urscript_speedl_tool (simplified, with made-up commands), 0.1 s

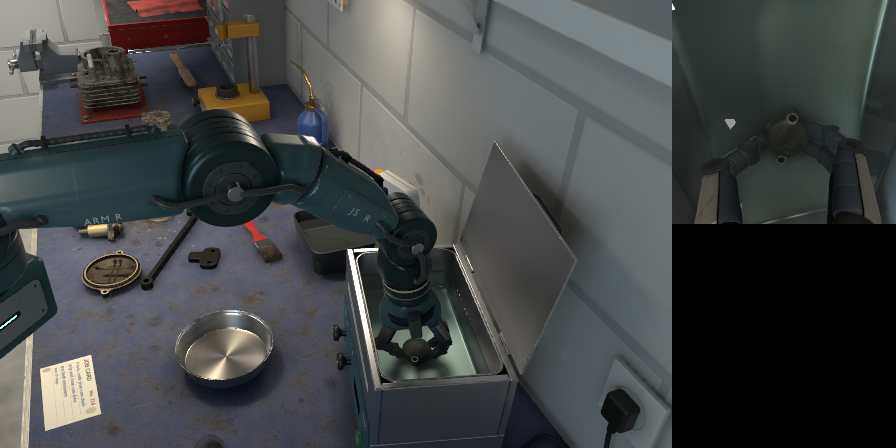R 117 640 619, 16 98 6, 98 -17 9, 31, tips 0 -23 122, 10 23 124, -10 21 123. Camera 752, 1 56 83, 100 -1 0

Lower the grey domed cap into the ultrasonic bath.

speedl(in_tool([0.000, 0.000, 0.000, 0.00, 0.00, 0.00]), a=5)
rq_move(217)
set_thumb([0.000, 0.000, 0.000])
set_index([0.000, 0.000, 0.000])
set_middle([0.000, 0.000, 0.000])
